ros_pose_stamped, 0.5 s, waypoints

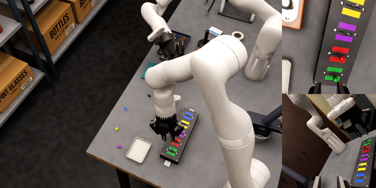R 401 -99 197, -64 76 -13, 59 38 -71, 23. L 344 198 112, -18 17 -97, -98 -13 16, 23. Camera 244 704 1143, 22 -53 -82, -94 -35 -2
right_pose: {position: {x: 0.4005, y: -0.0990, z: 0.1968}, orientation: {x: -0.558, y: -0.502, z: -0.023, w: 0.660}}
right_gripper: {position: 0.0232}
left_pose: {position: {x: 0.3443, y: 0.1978, z: 0.1117}, orientation: {x: -0.742, y: 0.659, z: 0.126, w: 0.003}}
left_gripper: {position: 0.0227}

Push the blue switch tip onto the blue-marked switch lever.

right_pose: {position: {x: 0.4544, y: -0.0489, z: 0.1564}, orientation: {x: -0.526, y: -0.641, z: -0.080, w: 0.553}}
left_pose: {position: {x: 0.3706, y: 0.1953, z: 0.1251}, orientation: {x: -0.787, y: 0.590, z: 0.087, w: -0.160}}
